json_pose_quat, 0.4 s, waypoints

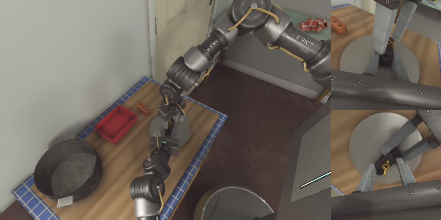R 545 -41 73, 0 0 -100, 27 96 0, 45. L 537 -17 48, 30 -89 -34, -95 -32 0, 26. Base. Camera 339 349 706, 32 -54 -78, -85 -53 2
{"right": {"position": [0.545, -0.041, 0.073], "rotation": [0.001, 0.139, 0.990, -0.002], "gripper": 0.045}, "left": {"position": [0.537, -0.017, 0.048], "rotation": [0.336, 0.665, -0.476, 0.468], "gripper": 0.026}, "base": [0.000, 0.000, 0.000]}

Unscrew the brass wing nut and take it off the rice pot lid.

{"right": {"position": [0.545, -0.041, 0.074], "rotation": [0.001, 0.412, 0.911, -0.003]}, "left": {"position": [0.537, -0.017, 0.046], "rotation": [0.335, 0.665, -0.477, 0.466], "gripper": 0.000}}
